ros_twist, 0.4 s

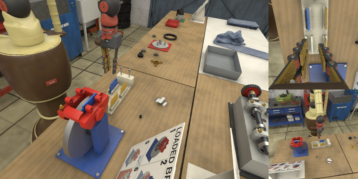R 507 207 197, 0 -1 -100, 92 39 -1, 24. Base. Camera 1014 -165 605, -51 56 -65, 70 72 7

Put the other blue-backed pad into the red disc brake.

twist: {linear: {x: -0.073, y: 0.088, z: -0.155}, angular: {x: 0.00, y: 0.00, z: 0.00}}
gripper: {position: 0.024}
cmd_vel: {linear: {x: 0.000, y: 0.000}, angular: {z: 0.000}}
